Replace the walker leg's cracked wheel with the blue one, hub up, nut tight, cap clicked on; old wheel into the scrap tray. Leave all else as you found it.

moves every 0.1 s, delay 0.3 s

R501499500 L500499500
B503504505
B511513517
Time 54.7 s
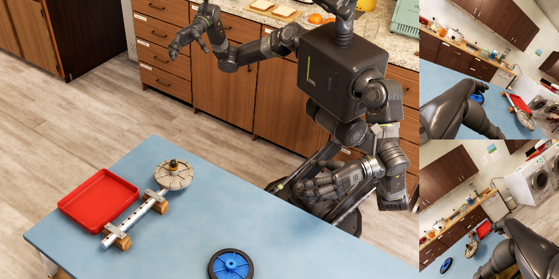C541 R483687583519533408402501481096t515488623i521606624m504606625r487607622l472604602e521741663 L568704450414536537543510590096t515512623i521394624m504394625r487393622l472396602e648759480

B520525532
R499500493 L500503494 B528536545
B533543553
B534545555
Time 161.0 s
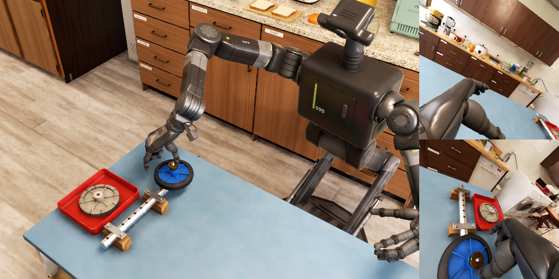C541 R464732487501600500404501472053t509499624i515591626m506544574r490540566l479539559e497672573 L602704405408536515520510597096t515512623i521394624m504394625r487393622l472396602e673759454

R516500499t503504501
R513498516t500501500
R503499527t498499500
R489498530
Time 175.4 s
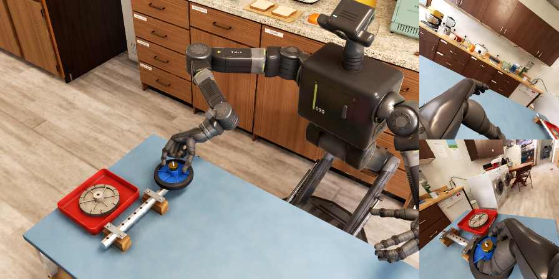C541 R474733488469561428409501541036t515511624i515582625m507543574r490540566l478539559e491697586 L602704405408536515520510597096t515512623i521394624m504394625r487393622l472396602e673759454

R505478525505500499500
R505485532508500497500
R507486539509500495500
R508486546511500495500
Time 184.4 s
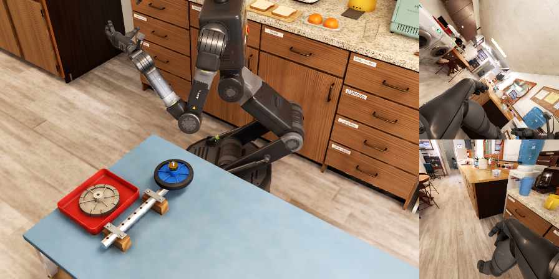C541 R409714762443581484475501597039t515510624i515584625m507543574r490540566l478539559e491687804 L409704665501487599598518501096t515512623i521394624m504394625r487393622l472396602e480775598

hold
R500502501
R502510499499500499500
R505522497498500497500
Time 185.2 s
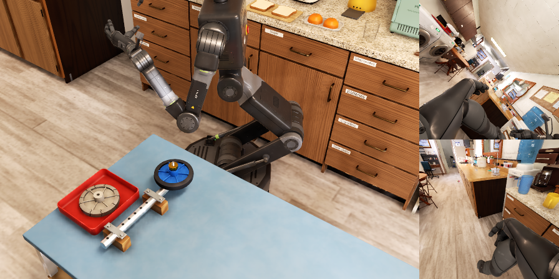C541 R411719762445582484475503597039t515510624i515584625m507543574r490540566l478539559e492689805 L409704666501487599598518501096t515512623i521394624m504394625r487393622l472396602e479775599

R511552496495502493500e500512501
R511551496495501493500e500511500
R511552496496501493500e497512499
R511552496496502493500
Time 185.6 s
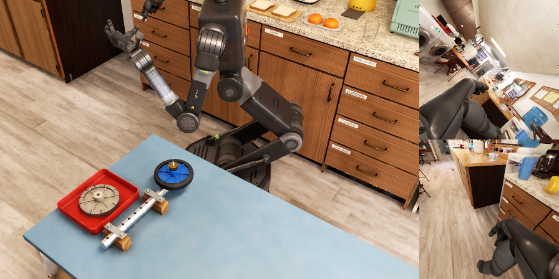C541 R415740761452585480479511597039t515510624i515584625m507543574r490540566l478539559e492695806 L409703666501487599598518501096t515512623i521394624m504394625r487393622l472396602e479775599

R511553496495502493500
R511551497495502493500
R513551497495502493500
R514551496495502493500
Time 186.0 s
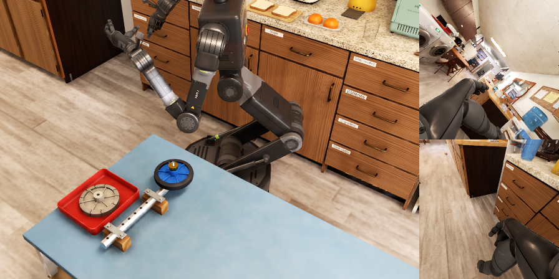C541 R420763759461588475483520596039t515510624i515584625m507543574r490540566l478539559e491701806 L409704666501487599598518501096t515512623i521394624m504394625r487393622l472396602e479776599

R516552496495501493500
R516551495495501493500e492514495
R517550496495502493500
R518549496496502493500
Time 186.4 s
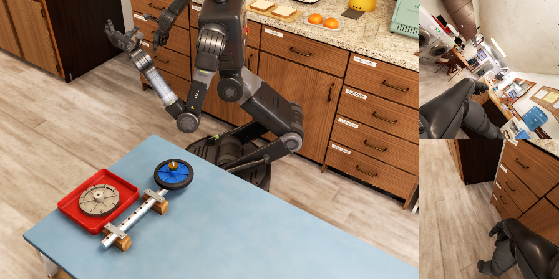C541 R425786758469590469488529595039t515510624i515584625m507543574r490540566l478539559e489708804 L409703666501487599598518501096t515512623i521394624m504394625r487393622l472396602e479776599

R520550496496502493500
R520549495496501494500
R521550495496501494500
R522548495496502494500
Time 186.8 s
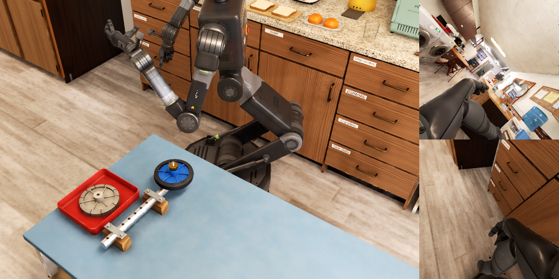C541 R433808756478590463494537593039t515510624i515584625m507543574r490540566l478539559e486716802 L409703666501487599598518501096t515512623i521394624m504394625r487393622l472396602e479775599

R524548495496502494500e494522489
R524547495496501494500
R525547495496501494500
R526546495496502494500
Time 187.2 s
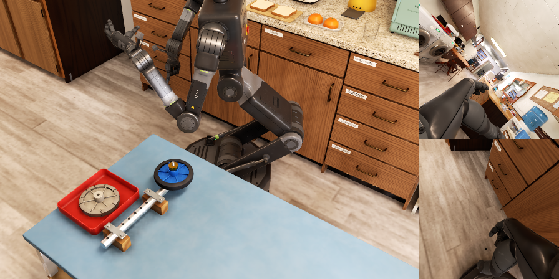C541 R442830754486589458499543590039t515510624i515584625m507543574r490540566l478539559e484726798 L409703666501487599598518501096t515512623i521394624m504394625r487393622l472396602e479775599

R527546495496502494500
R528546495497501494500
R528545495497501494500
R528545495496502494500e499528477
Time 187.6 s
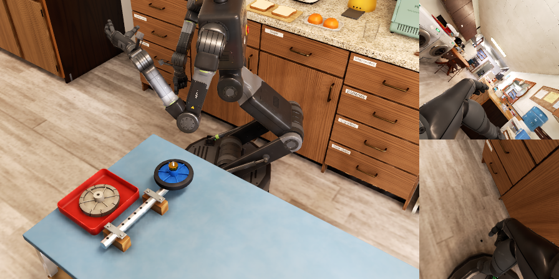C541 R453851752493588452505548588039t515510624i515584625m507543574r490540566l478539559e483736792 L409703666501487599598518501096t515512623i521394624m504394625r487393622l472396602e479775599

R527546496496502494500
R527545496497501494500
R526543495497501495500
R524539496497501495500
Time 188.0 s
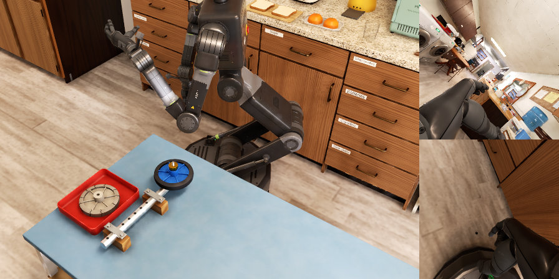C541 R465871749499585447512552584039t515510624i515584625m507543574r490540566l478539559e483749783 L409703666501487599598518501096t515512623i521394624m504394625r487393622l472396602e479776599

R518530497498501496500
R511519498499501498500
R506510499
hold
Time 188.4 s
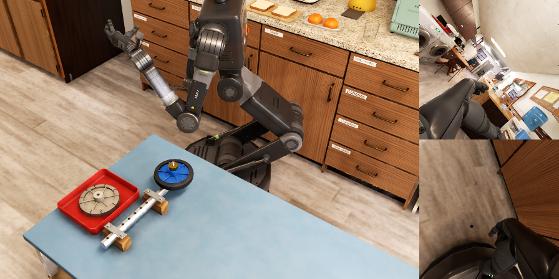C541 R477890747505582442518556581039t515510624i515584625m507543574r490540566l478539559e485762770 L409703666501487599598518501096t515512623i521394624m504394625r487393622l472396602e479776599

hold
L500500499
R500499500
hold
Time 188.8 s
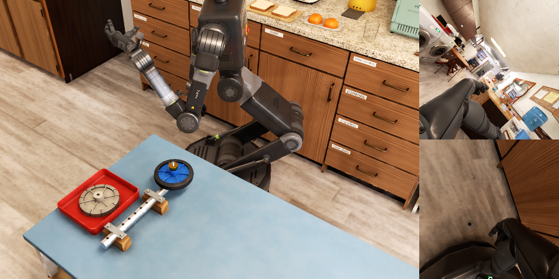C541 R480895747506581441519557580039t515510624i515584625m507543574r490540566l478539559e488767764 L409703666501487599598518501096t515512623i521394624m504394625r487393622l472396602e479776599

hold
R501502500500500499500e500503499 L500503500e500502497
R502508500e500509501 L499508500e499506493
R502514499e500515503 L499515499500500499500e497513492
R501519500e499520506 L498519499e496519492
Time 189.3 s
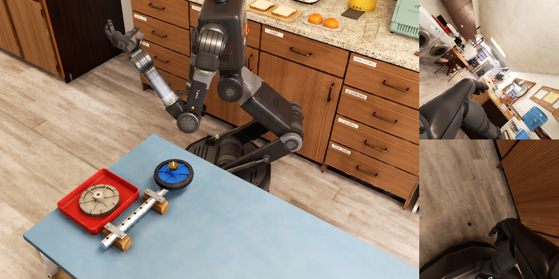C541 R480895747506581442519556580039t515510624i515584625m507543574r490540566l478539559e488767764 L409704666501487599598518501096t515512623i521394624m504394625r487393622l472396602e479776599

R501523500e499524504 L499524500e497522492
R501527500500500499500e500527500 L499527500e500523491
R501526500e499527501 L499527500e499524492
R502523500e497524506 L500523500e496524495
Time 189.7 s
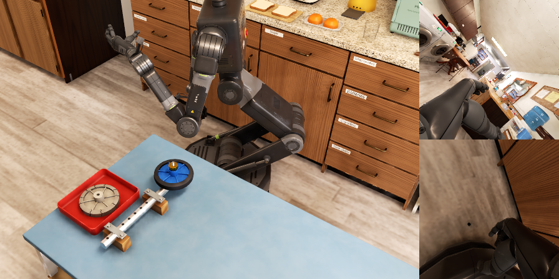C541 R481901747507581442520556580039t515510624i515584625m507543574r490540566l478539559e488773765 L409710666501487599599517501096t515512623i521394624m504394625r487393622l472396602e479781596

R501521500e496522509 L500520500500500500500e494524497
R500520501e497522509 L500520499e494524497
R501520500e498522510 L500521499500500499500e494524498
R501520500e498523510 L500521500e493525498
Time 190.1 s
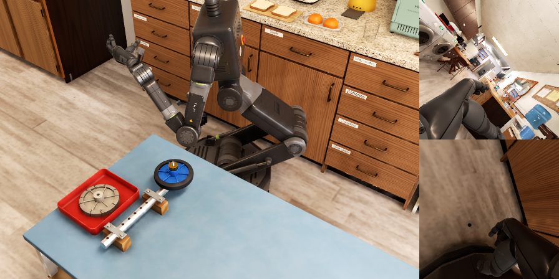C541 R482912746508581441520556580039t515510624i515584625m507543574r490540566l478539559e488784766 L408721666501487599599517501096t515512623i521394624m504394625r487393622l472396602e478791593

R500521500e499524509 L498525500500500499500e494526498
R500520500e499523511 L495529500500500498500e496527499
R501520500e500524511 L492536501500500497500e498528499
R500520499e500524511 L491540501499500496500e500529500
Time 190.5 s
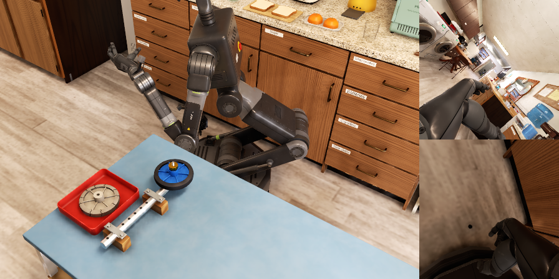C541 R482922747508581442520556580039t515510624i515584625m507543574r490540566l478539559e486793770 L408731666501487599599516501096t515512623i521394624m504394625r487393622l472396602e476801592

R500522500e501525509 L490545501499500494500e503529500
R499521500e501524509 L490543501500500494500e502528500
R500518500e502523511 L491540501500500495500e500528500
R499519500e502524511 L492544501499501495500e501529500
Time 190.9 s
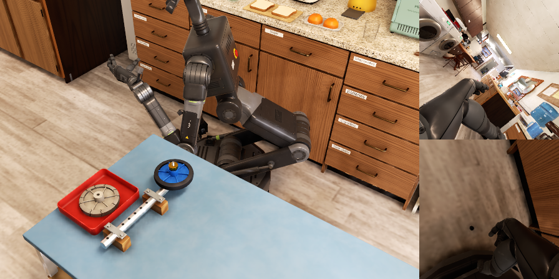C541 R482931747508581442520556580039t515510624i515584625m507543574r490540566l478539559e486804774 L405746666500488599599511501096t515512623i521394624m504394625r487393622l472396602e475813592

R499519500e503524511 L492545501499501495500e502529500
R498519500e504524510 L492545500499500494500e503529500
R497517501e506523512 L493540500499499495500e500529500
R496512501500500501500e506519514 L495530500500500496500e494529502
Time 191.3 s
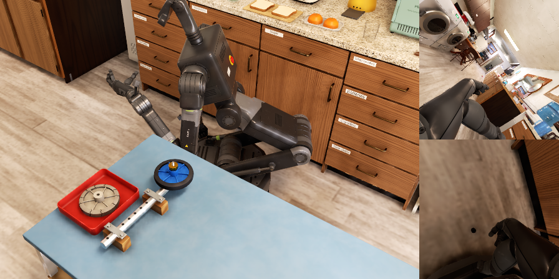C541 R482940747508581442520556580039t515510624i515584625m507543574r490540566l478539559e487814778 L401765667500489599600503501096t515512623i521394624m504394625r487393622l472396602e476825591

R497506500e507512510 L497518500e495519502
R497501500500500502500 L499507500500500499500e498507501
hold
hold
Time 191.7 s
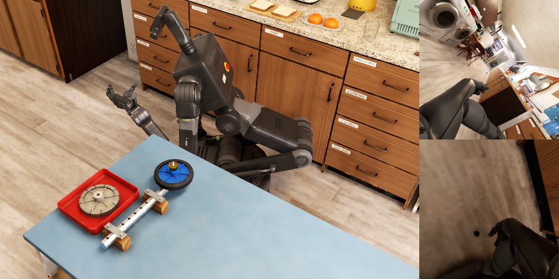C541 R481947747508581442520556580039t515510624i515584625m507543574r490540566l478539559e489824783 L397782667499490599600495501096t515512623i521394624m504394625r487393622l472396602e476838592

hold
R501500500
R501500500501500499500t500504500i500496500
R500503500504498498500t500505500i500495500 L501500499
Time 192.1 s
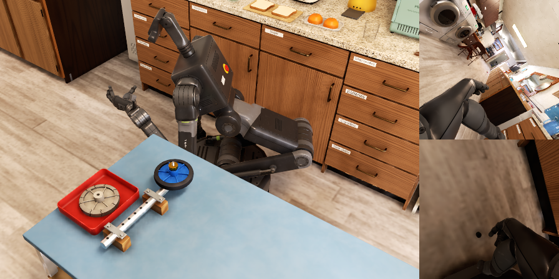C541 R480947747506581442519556580039t515510624i515584625m507543574r490540566l478539559e490824784 L397784667499490599600495501096t515512623i521394624m504394625r487393622l472396602e475840592

R500507499507496496500t500505500i500495500
R499511498510494494500t500504500i500495500
R499513498512493493500t500503500i500495500
R499515498514493493500t500503500
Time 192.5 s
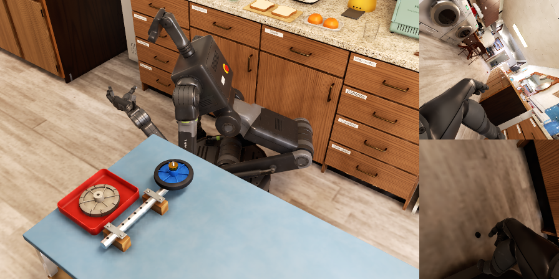C541 R480948747508582444519554582035t515512624i515581625m507543574r490540566l478539559e489825784 L397784667499490599600495501096t515512623i521394624m504394625r487393622l472396602e475840592

R499515498515492493500t500504500
R499513497514492493500t500507499i501493499m500500499r500500499
R500511498512494494500t500499500i500499500m499500500r500501500
R500510498508496495500t500500501i500501500
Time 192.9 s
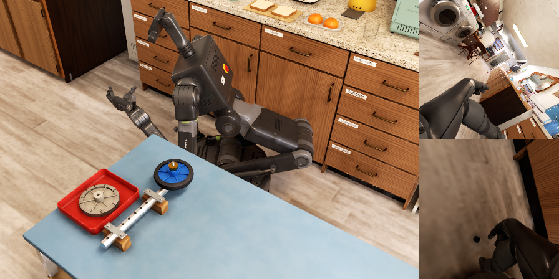C541 R480954747521589459515538591028t515516624i515575625m507543574r490540566l478539559e485832774 L397784667498490599600495501096t515512623i521394624m504394625r487393622l472396602e475840592

R500509499505497497500t500498501r500500501e491508476
R500512500e491507477
R500515500e494508474
R500515500e498508472
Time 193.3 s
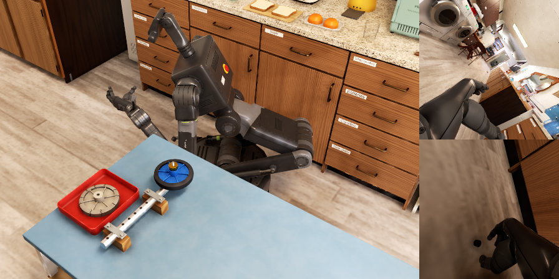C541 R480959747532592477509521597025t515519624i515573625m506543574r490541566l478539559e480838760 L397784667498490599600494501096t515512623i521394624m504394625r487393622l472396602e475840592

R501511500e500506475
R501505500e500504485
Re500502495
hold
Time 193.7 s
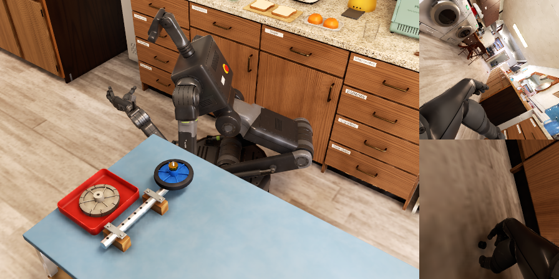C541 R480965747533592479508519598025t515519625i515575625m506543574r490540566l478539559e478841750 L397784667498490599600494501096t515512623i521394624m504394625r487393622l472396602e476840592

hold
hold
R499501500t500506499i500497500
R499502501t500507499i500496500
R499502500t500506500i500496500
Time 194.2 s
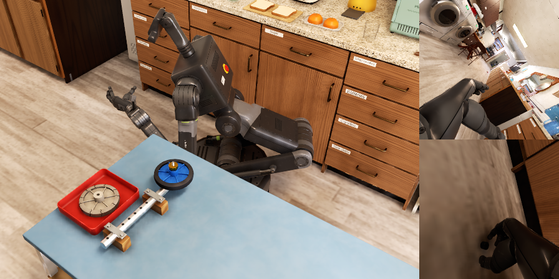C541 R480967747533592479508519598025t515519625i515575625m506543574r490540566l478539559e478842746 L397784667498490599600494501096t515512623i521394624m504394625r487393622l472396602e476840592

R500501500t500504500i500496500
R500501499t500503500i500496500
R500502499t500504500i500496500
Rt500504500i500496500
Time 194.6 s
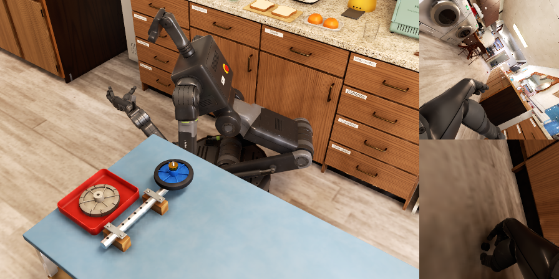C541 R480968747533592479508519598018t515525624i515572625m506543574r490540566l478539559e477843744 L397784667498490599600495501096t515512623i521394624m504394625r487393622l472396602e476840592

Ri501496500
Rt500504500
Rt500504500i501496500
hold
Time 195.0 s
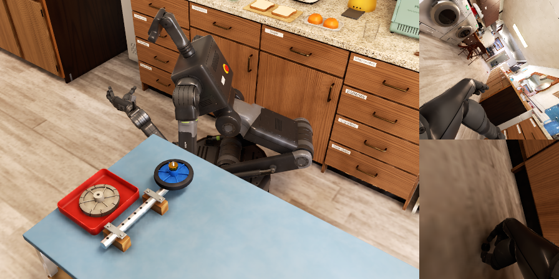C541 R480968748533592480508518598012t515529624i515568625m506543574r490540566l478539559e477843742 L397784667498490599600494501096t515512623i521394624m504394625r487393622l472396602e476840592

Rt499504500i500496500
Rt499504500i500495500
Rt500499500
Ri501494500
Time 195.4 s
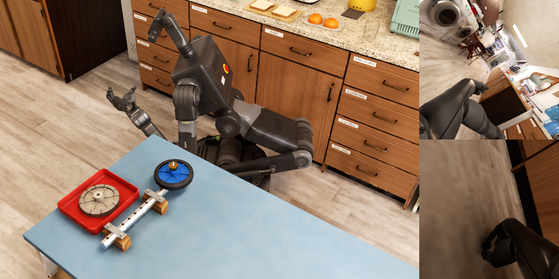C541 R480968748533592480508518598007t515533624i515568625m506543574r490540566l478539559e477843742 L397784667498490599600494501096t515512623i521394624m504394625r487393622l472396602e476840592

Ri501494500
Ri501493500
Ri501492499
Ri501491499
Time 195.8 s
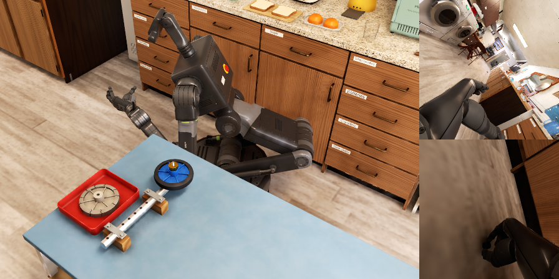C541 R480968749533592481508518598007t515533624i515566626m506543574r490540566l478539559e477843742 L397784667498490599600494501096t515512623i521394624m504394625r487393622l472396602e476840592

Ri501490499
hold
Rt500502499i501493498
R501500495t501507498i502489496m500500499r500500499
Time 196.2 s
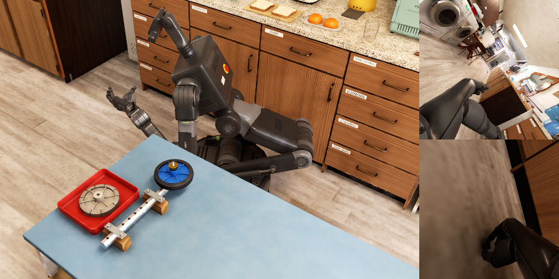C541 R480968749534592481508517598007t515532624i515564627m506543574r490540566l478539559e477843742 L397784667498490599600494501096t515512623i521394624m504394625r487393622l472396602e476840592

R501499497t501513496i503484494m501500497r500500497l501501498
R501496503t502517495i503485495
R500494502m500500497r500500497l501501497
R500490501m500500497r500500497
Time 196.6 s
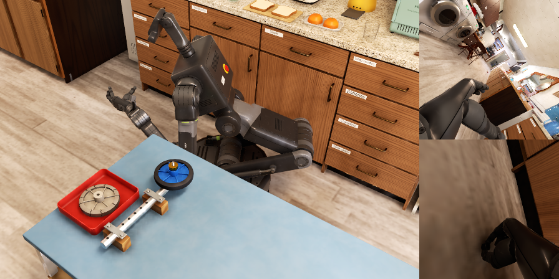C541 R480968748533592479508519598005t515531624i516559626m506544574r490540566l478539559e477843743 L397785667498490599600494501096t515512623i521394624m504394625r487393622l472396602e476840592

R500486501m500500497r500500497l500500498
R499485502499501502500m500500497r500500497l500500498
R498486502498503504500
R497482505497504507500m500500497r500500497l500501498
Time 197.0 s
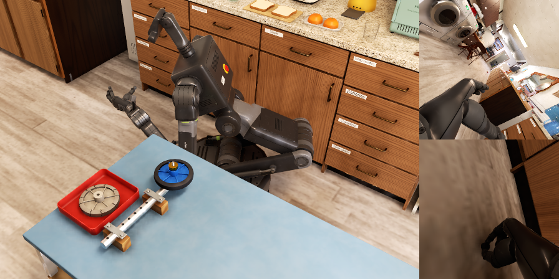C541 R480965749533592479508519598004t515533624i517559626m506544570r490540562l479540556e478841750 L397784667498490599600495501096t515512623i521394624m504394625r487393622l472396602e476840592

R496479506495505509500
R497481506496505508500
R498486503497504505500t502515495m500500497r500501498l500501498
R499493501498501503500
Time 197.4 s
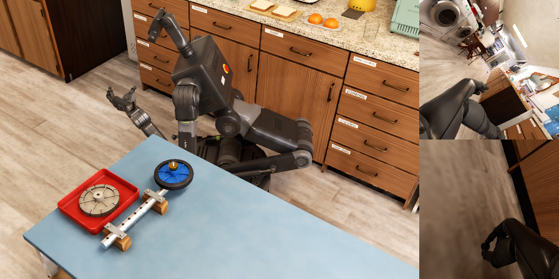C541 R478958750525594475511523597004t515533624i517560626m506544567r490540559l479541554e479837763 L397784667498490599600495501096t515512623i521394624m504394625r487393622l472396602e476840592

R499497500499500501500
R500499500m500501499r499501499
hold
hold
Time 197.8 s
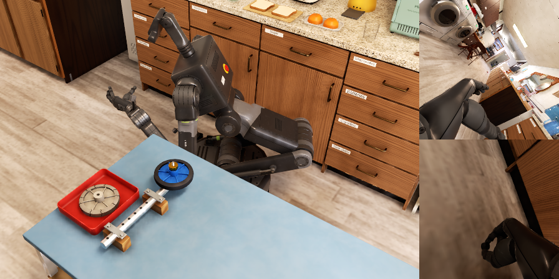C541 R477953751517594470513528595004t515533624i517560626m506544564r490541557l478542552e481832773 L397784667498490599600494501096t515512623i521394624m504394625r487393622l472396602e476840592

Rt503515495r500502499
hold
R499496500 L501495500e499496498
R497490501500500501500e503490498 L502488500500500501500e499488496
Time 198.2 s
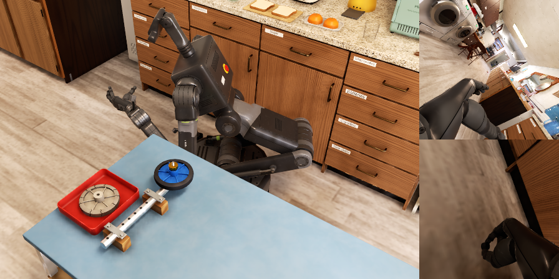C541 R477953751518594470513528595004t515533624i517560626m506545563r490542556l478542551e481832773 L397784667498490599600494501096t515512623i521394624m504394625r487393622l472396602e476840592

R496483501e505483495 L502481499e501479494
R498479501500500501500e505478491 L502478499500500501500e504472493
R499476500e505474491 L502474500e503469494
R499472500e505472494 L501471500e500469496
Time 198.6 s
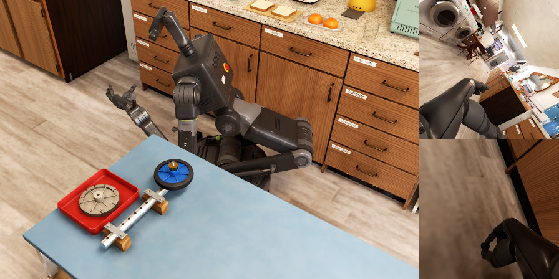C541 R476950751517594470513528595004t517533624i517560626m506545563r490543556l478542551e481830773 L397781667499490599600495501096t515512623i521394624m504394625r487393622l472396602e475838591

R500474499e504474492 L500475500500500500500e502470496
R500476500501500500500e504474491 L500476500e504470496
R500479500e504477488 L501479500e506471496
R501479499e504477489 L501479499e505471496
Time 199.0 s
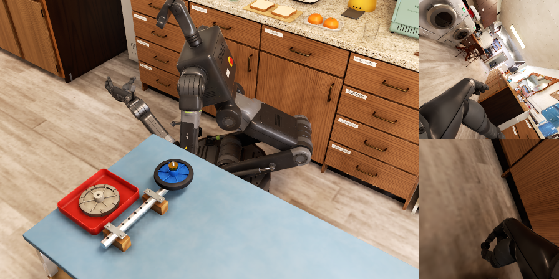C541 R475940751516594470512528595004t517533624i517560626m506545563r490543556l478542551e484819771 L398769667499490599600496501096t515512623i521394624m504394625r487393622l472396602e476825589

R501480500e504477488 L501480500e505472496
R500479500e504477489 L501479500e504472497
R501479500e504477489 L500480500e505473497
R501479500e504477490 L501480500e504473497
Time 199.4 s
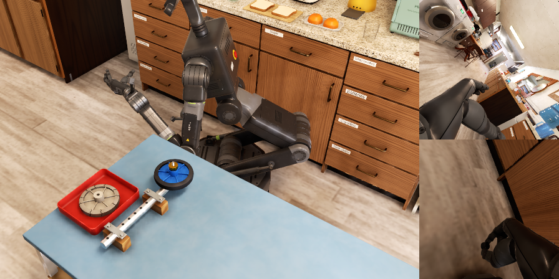C541 R475931751516594471512527595004t517533624i517560626m506545563r490543556l478542551e485809766 L398760667499490599600496501096t515512623i521394624m504394625r487393622l472396602e478812587

R501478500e504477491 L501479500e503473498
R501479500e504478489 L500480499e503473498
R501480499e504478487 L500481499e503474497
R502480500e504479487 L500481500e503474497
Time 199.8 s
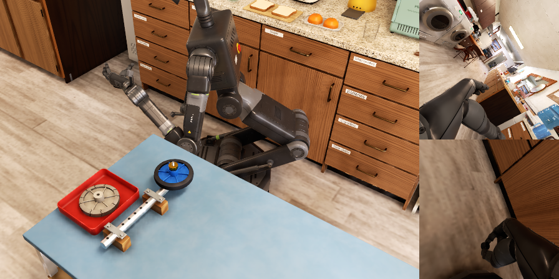C541 R475922751516594471512527595004t517533624i517560626m506545563r490543556l478542551e487799762 L398752667499490599600496501096t515512623i521394624m504394625r487393622l472396602e479801586

R502479499e504478489 L500479500e502474498
R502479500500500499500e503478489 L500479500500500499500e502474498
R502480499e503479489 L500480500e502475498
R502481500e503480488 L500482500e502476498
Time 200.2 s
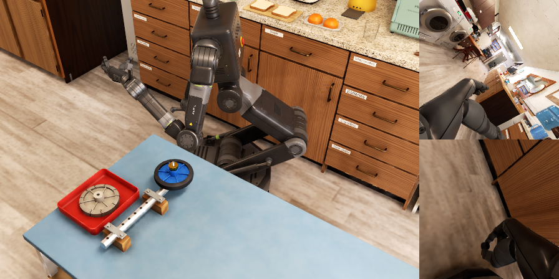C541 R475913751516594471512527595004t517533624i517560626m506545563r490543556l478542551e489790757 L397744667499490599600496501096t515512623i521394624m504394625r487393622l472396602e480789584

R502481500e503480486 L500483500e502475497
R502484500e504482476 L499486500e504475497
R503489499500500499500e504488469 L499491500499500499500e504479497
Re502494479 Le502489497
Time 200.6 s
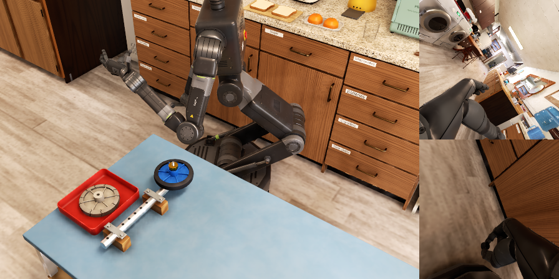C541 R476905751517594471513527595004t517533624i517560626m506545563r490543556l478542551e490781752 L397735667499490599600495501096t515512623i521394624m504394625r487393622l472396602e481779584

R501499500
hold
hold
hold
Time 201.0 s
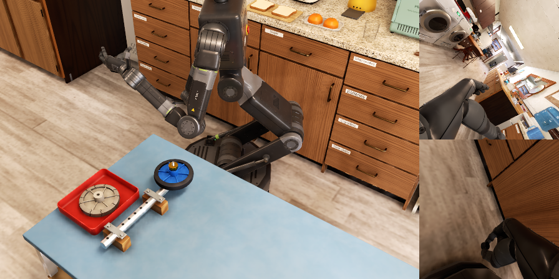C541 R477901751518594471513527595004t517533624i517560626m506545563r490543556l478542551e492775742 L397733667499490600600494501096t515512623i521394624m504394625r487393622l472396602e482770582

R494490501500499502500 L503489501502500502500
R487480502500498503500 L505479502503500503500
R480469504500497504500 L507469503504500505500
R475462504499497506500 L510461502506501507500
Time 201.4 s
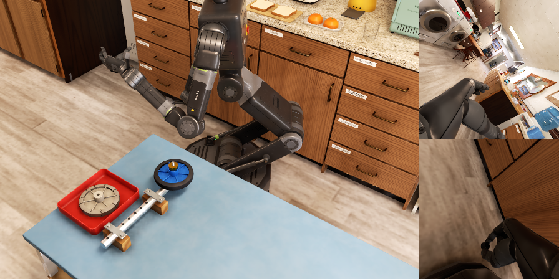C541 R477901751517594471513527595004t517533624i517560626m506545563r490543556l478542551e492776742 L397732667499490600600495501096t515512623i521394624m504394625r487393622l472396602e482770582

R472457505499496507500 L513456499507500508500
R471454505500496507500 L515454496507499509500
R470454504500496507500 L516457494507499508500
R470454504500495507500 L515463492506499507500
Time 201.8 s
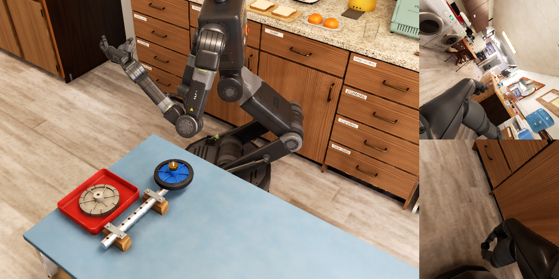C541 R468888753512595471507528596004t517533624i517560626m506545563r490543556l478542551e489767763 L401718668500483599600503500096t515512623i521394624m504394625r487393622l472396602e480771584

R469454505499495508500 L512471493505499506500
R469454505499496508500 L509480494504499505500
R471454504500496507500 L505489497
R471452504500495507500
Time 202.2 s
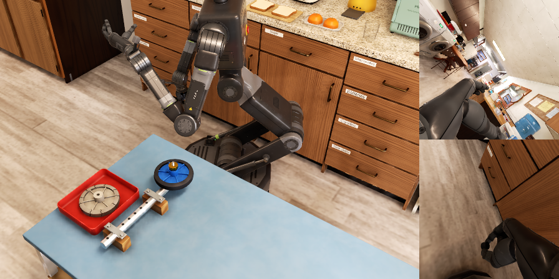C541 R455869754503596472497528596004t517533624i517560626m506545563r490543556l478542551e486756778 L407701665501475597599514503096t515512623i521394624m504394625r487393622l472396602e478772588

R472453504500495507500
R473452504500496508500e499473518
R476452503500496507500
R476451503500496507500
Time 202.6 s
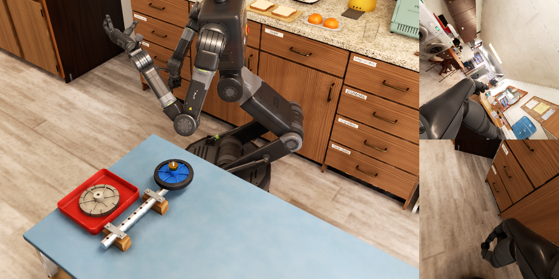C541 R442849756495596472488527595004t517533624i517560626m506545563r490543556l478542551e486745788 L409697665501472596598517504096t515512623i521394624m504394625r487393622l472396602e478772589

R477450503500496507500
R478449503500495507500
R480449503500495508500
R482450502500495508500
